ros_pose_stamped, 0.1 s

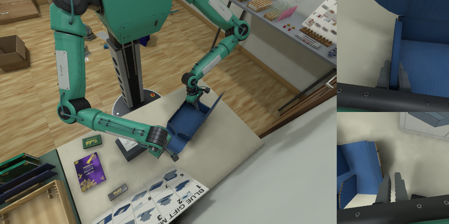R 592 -195 867, 3 18 -98, 31 -94 -16, 9. L 497 157 823, 48 17 -86, 23 -97 -6, 11. Base. Camera 749 -365 1613, -36 37 -86, 61 79 9
right_pose: {position: {x: 0.5917, y: -0.1949, z: 0.8674}, orientation: {x: -0.984, y: -0.154, z: -0.028, w: 0.088}}
right_gripper: {position: 0.0088}
left_pose: {position: {x: 0.4965, y: 0.1571, z: 0.8233}, orientation: {x: -0.958, y: -0.106, z: -0.258, w: 0.060}}
left_gripper: {position: 0.0110}
base: {forward: 0.0000, left: 0.0000, turn_left: 0.000}

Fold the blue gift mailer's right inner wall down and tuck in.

right_pose: {position: {x: 0.5741, y: -0.1881, z: 0.8906}, orientation: {x: -0.986, y: -0.152, z: -0.043, w: 0.055}}
right_gripper: {position: 0.0095}
left_pose: {position: {x: 0.4960, y: 0.1587, z: 0.8123}, orientation: {x: -0.954, y: -0.102, z: -0.273, w: 0.074}}
left_gripper: {position: 0.0083}
base: {forward: 0.0000, left: -0.0002, turn_left: 0.000}
